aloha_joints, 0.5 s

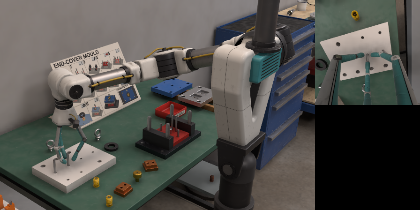R joints 69 -2 -85 72 68 -88 29, 579 153 909, 0 0 -100, 71 70 0, 24, tips 0 -18 200, 16 9 200, -16 9 200. Torso joints 469. Base. Camera -454 1026 1735, 54 -73 -42, -80 -60 3
[1.208, -0.031, -1.490, 1.258, 1.191, -1.543, 0.502, 0.14, 0.000, -0.018, 0.200, 0.016, 0.009, 0.200, -0.016, 0.009, 0.200, 0.469, 0.000, 0.000, 0.000]

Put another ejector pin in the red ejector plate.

[1.206, -0.030, -1.491, 1.262, 1.188, -1.541, 0.504, 0.04, 0.000, -0.010, 0.200, 0.008, 0.005, 0.199, -0.007, 0.004, 0.199, 0.469, 0.000, 0.000, 0.000]
